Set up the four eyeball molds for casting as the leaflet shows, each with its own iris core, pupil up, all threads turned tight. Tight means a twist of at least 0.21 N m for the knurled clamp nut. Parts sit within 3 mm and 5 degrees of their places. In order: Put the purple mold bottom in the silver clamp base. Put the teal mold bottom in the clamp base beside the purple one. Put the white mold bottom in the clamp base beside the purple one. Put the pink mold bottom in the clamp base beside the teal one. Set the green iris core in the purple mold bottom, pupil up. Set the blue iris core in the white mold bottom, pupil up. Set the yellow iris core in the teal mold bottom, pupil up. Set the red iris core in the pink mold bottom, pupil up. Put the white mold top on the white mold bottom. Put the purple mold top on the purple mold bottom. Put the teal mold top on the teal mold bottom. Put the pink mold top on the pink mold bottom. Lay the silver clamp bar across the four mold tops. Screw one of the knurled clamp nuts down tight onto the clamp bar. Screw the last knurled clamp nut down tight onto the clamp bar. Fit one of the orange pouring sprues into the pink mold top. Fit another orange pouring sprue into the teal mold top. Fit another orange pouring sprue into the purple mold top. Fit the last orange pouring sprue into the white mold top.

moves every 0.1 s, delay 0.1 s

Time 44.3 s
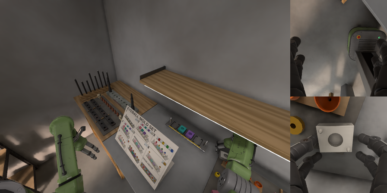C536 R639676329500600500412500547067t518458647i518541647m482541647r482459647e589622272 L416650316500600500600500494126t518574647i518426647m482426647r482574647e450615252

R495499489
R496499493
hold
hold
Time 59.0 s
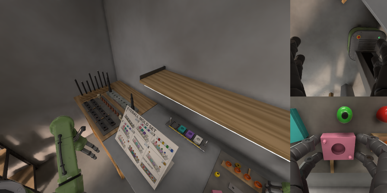C536 R672676274500600500428500570059t518463647i518538647m482538647r482463647e600623249 L416650316500600500600500494126t518574647i518426647m482426647r482574647e450615253

Rt500511498i500484497m500484497r500516497
Rt500519495i500473493m500473493r500527493
Rt500519494i500472492m500473492r500527492
Rt500515496i500478494m500478494r500522494
R499499499t500512497i500482496m500482496r500517496
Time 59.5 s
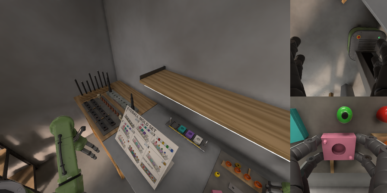C536 R672676274500600500428500570052t518466646i518534646m482534646r482466646e600623250 L416650316500600500600500494126t518574647i518426647m482426647r482574647e450615253

Rt500510498i500485497m500485497r500514497
Rt500509499i500487498m500487498r500513498
R499498499t500508499m500488498r500512498
R499493499
R499486499i500488498
R500479499501500500500
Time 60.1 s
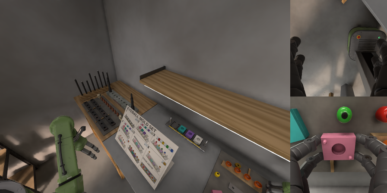C536 R672675274500600500428500570053t518465646i518535646m482534646r482465646e600623249 L416650316500600500600500494126t518574647i518426647m482426647r482574647e450615253

R499476499
R499479499
R499484499
R499491499
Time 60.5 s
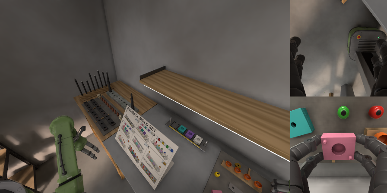C536 R672666274500600501428500570053t518465646i518535646m482534646r482465646e601619250 L416650316500600500600500494126t518574647i518426647m482426647r482574647e450615253

hold
Re500491501
hold
hold
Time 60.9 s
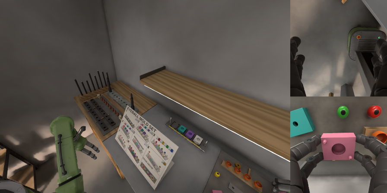C536 R672665274500600500428500570053t518465646i518535646m482534646r482465646e601618250 L416650316500600500600500494126t518574647i518426647m482426647r482574647e450615253

hold
B506501500
B514503500
B516504500
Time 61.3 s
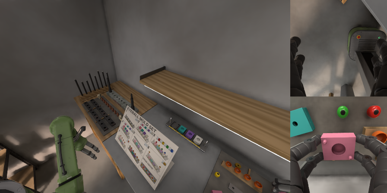C536 R672665275500600501428499570053t518465646i518535646m482534646r482465646e601618250 L416650316500600500600500494126t518574647i518426647m482426647r482574647e450615254

hold
hold
hold
hold
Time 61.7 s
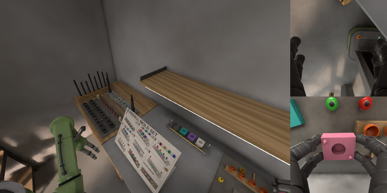C537 R673665273500600500428500570053t518465646i518535646m482534646r482465646e601617248 L416650315500600500600500494126t518574647i518426647m482426647r482574647e451615251

hold
hold
hold
hold
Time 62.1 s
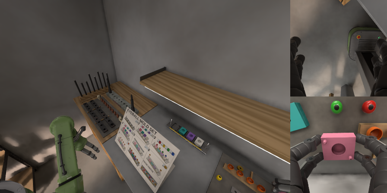C536 R672665274500600501428500570053t518465646i518535646m482534646r482465646e601618250 L416650316500600500600500494126t518574647i518426647m482426647r482574647e450615254

hold
hold
hold
R490498504500497500500
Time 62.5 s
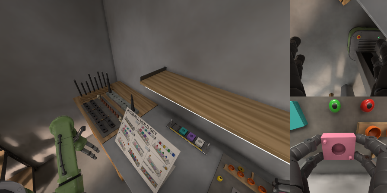C536 R673665274500600500428500570053t518465646i518535646m482534646r482465646e601618249 L416650316500600500600500494126t518574647i518426647m482426647r482574647e450615253

R479498512500493500500
R467498520501489500500
R459498525501487500500
R454497529501485500500
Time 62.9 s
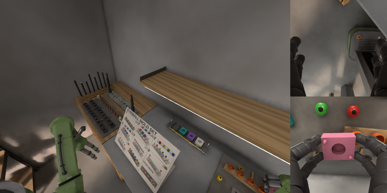C536 R661665281500600501419500559053t518465646i518535646m482534646r482465646e592620250 L416650316500600500600500494126t518574647i518426647m482426647r482574647e450615253

R452497531501484500500
R452497533502483501500
R453498534502483501500
R454498535501483501500
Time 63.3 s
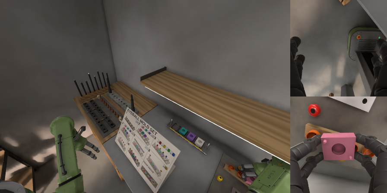C536 R641664295500600503408499539053t518465646i518535646m482534646r482465646e580622251 L416650316500600500600500494126t518574647i518426647m482426647r482574647e451615253

R453498536501483500500
R454497536502483500500
R455498536502483500500
R456497538502484500500
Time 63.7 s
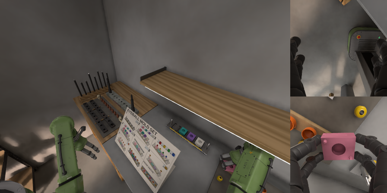C536 R625663308500600504402500518053t518465646i518535646m482534646r482465646e574623252 L416650316500600500600500494126t518574647i518426647m482426647r482574647e451615253

R457498538502484500500
R458497539502483500500
R458498540502483500500
R459498540502484500500
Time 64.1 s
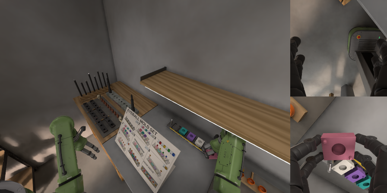C536 R604662327500600506400501491053t518465646i518535646m482534646r482465646e569623258 L416650316500600500600500494126t518574647i518426647m482426647r482574647e451615253

R459499541502484500500
R460499542502483500500
R462499543502483500500e494493528
R464498544502483499500e493490530
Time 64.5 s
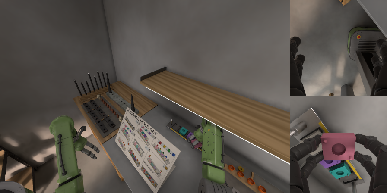C536 R588663344499600507405501468053t518465646i518535646m482534646r482465646e566622269 L416650316500600500600500494126t518574647i518426647m482426647r482574647e451615253

R465498544502484499500
R468498544503485499500
R473498542503486499500
R481498535503488499500
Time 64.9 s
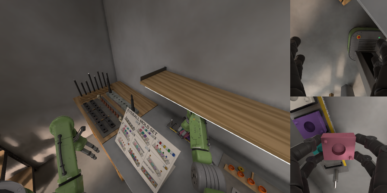C536 R575662360499600508414503450053t518465646i518535646m482534646r482465646e564618279 L416650316500600500600500494126t518574647i518426647m482426647r482574647e451615252

R487498528502491500500
R491499524502492500500
R495498524502492500500
R500498524502493499500
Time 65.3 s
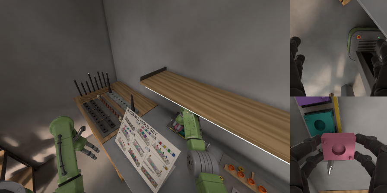C536 R569662372499600510422505438053t518465646i518535646m482534646r482465646e562614289 L416650315500600500600500494126t518574647i518426647m482426647r482574647e451615252

R503499525502493499500
R504506521502494500500
R505512516501495500500
R504517508
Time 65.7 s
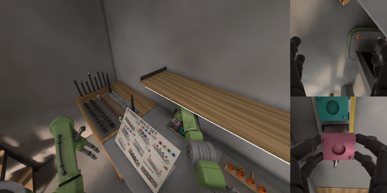C536 R570665382498599510429506430053t518465646i518535646m482534646r482465646e563608299 L416650315500600500600500494126t518574647i518426647m482426647r482574647e451615252

R503516503
R502511499
hold
hold
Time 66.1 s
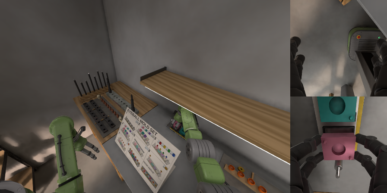C536 R570670384498599511429506430053t518465646i518535646m482534646r482465646e563609300 L416650315500600500600500494126t518574647i518426647m482426647r482574647e451615252

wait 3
R501499499
hold
R501499498
hold
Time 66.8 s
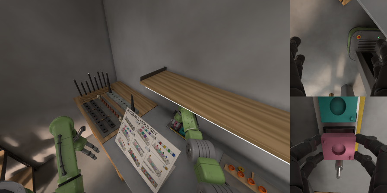C536 R571670384498599511429506430053t518465646i518535646m482534646r482465646e563609300 L416650315500600500600500494126t518574647i518426647m482426647r482574647e451615252

R501499499
hold
R500501499
R500505499500500499500
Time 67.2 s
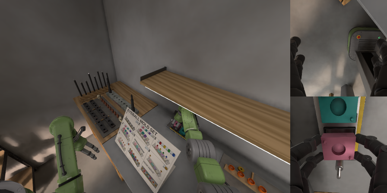C536 R571670384498599511429506430053t518465646i518535646m482534646r482465646e563609300 L416650315500600500600500494126t518574647i518426647m482426647r482574647e451615252

R500507499
R500506498
R500504497
R500501496
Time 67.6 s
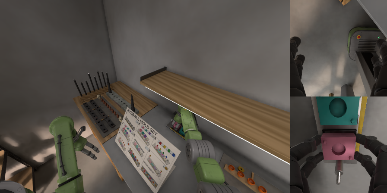C536 R571673383499599511429507430053t518465646i518535646m482534646r482465646e563610300 L416650315500600500600500494126t518574647i518426647m482426647r482574647e451615252

R500500497499500500500
R500500498497500499500
R500500500496500499500
R500500500495500500500
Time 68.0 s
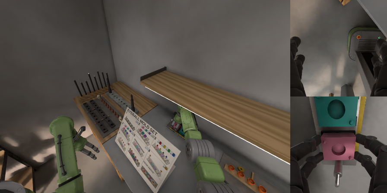C536 R571673383500600507429505430053t518465646i518535646m482534646r482465646e563608301 L416650315500600500600500494126t518574647i518426647m482426647r482574647e451615252

R500500500495500500500
R501500500495500500500
R500502500
R500503500499500499500
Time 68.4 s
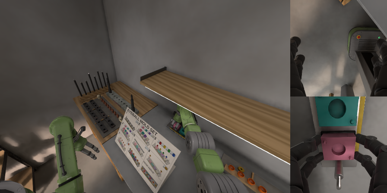C536 R571674383500600501429501430053t518465646i518535646m482534646r482465646e563604305 L416650315500600500600500494126t518574647i518426647m482426647r482574647e451615252

R500503499
R500500500500500500500
hold
hold
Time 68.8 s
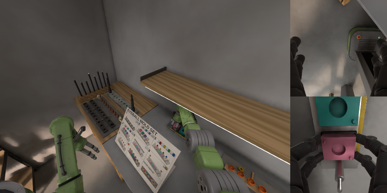C536 R571675384500600500429500430053t518465646i518535646m482534646r482465646e563602308 L416650315500600500600500494126t518574647i518426647m482426647r482574647e451615252

Rt500506499i500491498m500491498r500509498
Rt500502500i500497500m500497500r500503500
Rt500499500i500501500m500501500r500499500
Rt500499500i500501500m500501500r500499500
Rt500498500i500502500m500502500r500498500
Rt500498500i500502500m500502500r500498500
Rt500497500i500503500m500503500r500497500
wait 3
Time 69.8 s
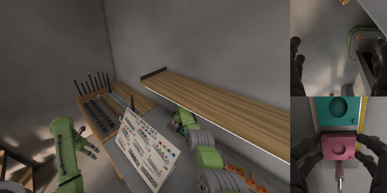C536 R571675384500600500429500430062t518461647i518539647m482539646r482461646e563602307 L416650315500600500600500494126t518574647i518426647m482426647r482574647e451615252

R500497498
R500488498
R502480496
R507476486
R514478473500501500500t500503500i500497500m500497500r500503500
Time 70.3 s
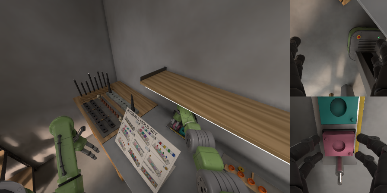C536 R571670383500600501429501430063t518461647i518539647m482539646r482461646e564603304 L416650315500600500600500494126t518574647i518426647m482426647r482574647e451615252

R520486460500502500500t500508500i500492500m500492500r500508500
R526494452499502500500t500512500i500488500m500488500r500512500
R528500449498502500500t500512500i500488500m500488500r500512500
R529501450499503500500t500503499i500496499m500496499r500504499
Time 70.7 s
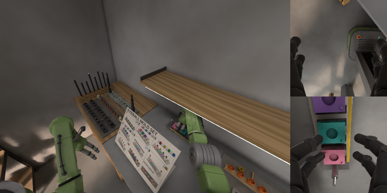C536 R579665370501600502428502431049t518468647i518533647m482533647r482467647e566610293 L416650315500600500600500494126t518574647i518426647m482426647r482574647e451615252

R529501451499503500500t500510497i500485496m500485496r500515496
R529500451498503500500t500503500i500496500m500496500r500504500
R530500451498502500500t500507499i500490498m500490498r500509498
R531501451499502500500t500498502i500503502m500503502r500497502
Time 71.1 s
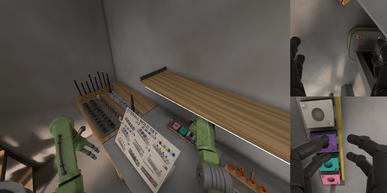C536 R591665350501600502425502434026t518478645i518521645m482520645r482480644e568616276 L416650316500600500600500494126t518574647i518426647m482426647r482574647e451615252

R532501452499502500500
R532501453498503500500
R532500453498503500500t500499500
R533501453499502500500
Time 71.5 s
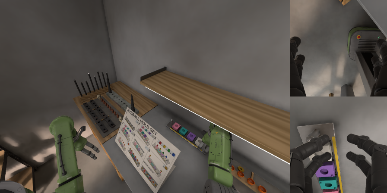C536 R604665331500600501423501437030t518477647i518523646m482523646r482477646e570619262 L416650316500600500600500494126t518574647i518426647m482426647r482574647e451615253

R534501453499502500500
R535500454499503500500
R535500454499503500500
R536501455499502500500
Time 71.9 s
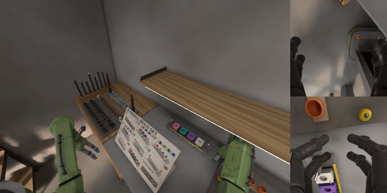C536 R618665312500600501420501439031t518476647i518523647m482523646r482477646e571619253 L416650316500600500600500494126t518574647i518426647m482426647r482574647e451615253

R536501456499502500500
R537500456499503499500
R537500456499503499500
R537500457
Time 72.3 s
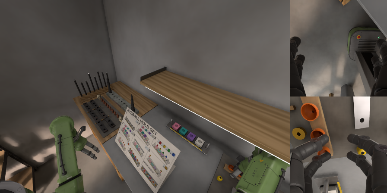C536 R633665294500600501418500442031t518476647i518523647m482523646r482477646e573618248 L416650316500600500600500494126t518574647i518426647m482426647r482574647e451615253

R538500458499502500500
R538500459499503500500
R536499461
R532499466500502499500
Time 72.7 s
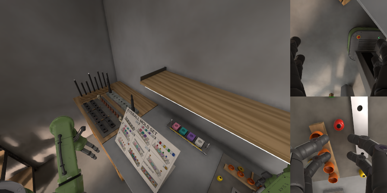C536 R649665277499600501416500445031t518476647i518523647m482523646r482477646e580617245 L416650316500600500600500494126t518574647i518426647m482426647r482574647e451615253

R525499473
R517500482e510494497
R508499491499501499500e504494499
R502499496e500497499
